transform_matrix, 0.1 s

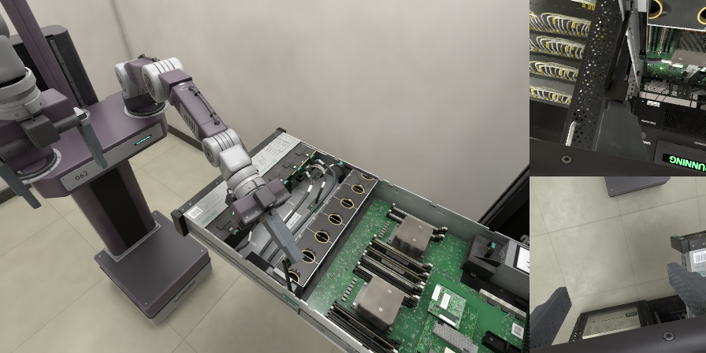R 430 -189 319, 0 0 -100, 0 100 0, 110. L 796 -2 196, 89 -23 -40, 25 97 0, 0. Camera 919 -263 692, -42 56 -71, 79 61 1
right matrix: -1.000 0.000 -0.002 0.430 0.000 1.000 0.000 -0.189 0.002 0.000 -1.000 0.319; gripper: 0.110
left matrix: -0.383 0.248 0.890 0.796 0.097 0.969 -0.228 -0.002 -0.918 -0.001 -0.396 0.196; gripper: 0.000

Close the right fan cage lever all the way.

right matrix: -1.000 0.000 -0.001 0.430 0.000 1.000 0.000 -0.189 0.001 0.000 -1.000 0.319
left matrix: -0.445 0.257 0.858 0.775 0.117 0.967 -0.229 -0.002 -0.888 -0.002 -0.460 0.187; gripper: 0.001
